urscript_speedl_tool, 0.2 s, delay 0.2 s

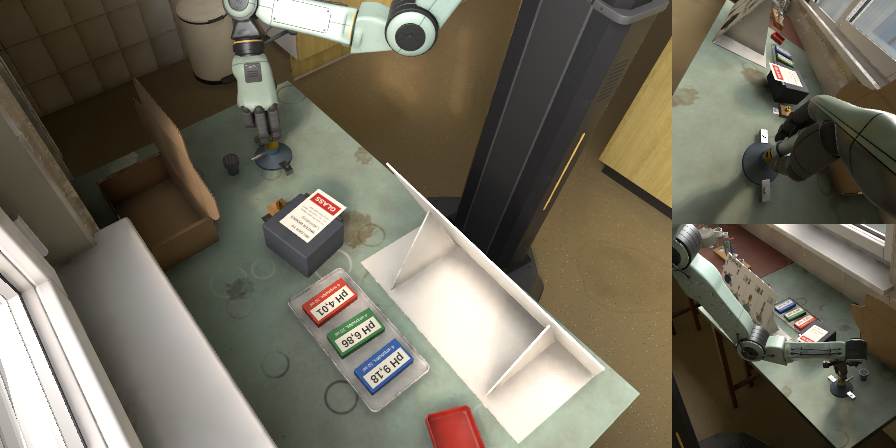R -152 768 840, 0 100 0, 14 0 -99, 23, tips 20 34 149, 32 77 150, 7 77 150, -14 51 67. Camera 855, 0 80 60, 100 0 0

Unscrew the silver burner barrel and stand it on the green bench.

speedl(in_tool([0.000, 0.000, 0.003, 0.00, 0.00, 1.71]), a=5)
rq_move(193)
set_thumb([-0.001, -0.016, 0.001])
set_index([-0.002, 0.010, 0.001])
set_middle([-0.001, 0.016, 0.001])
set_ring([0.000, 0.000, 0.000])
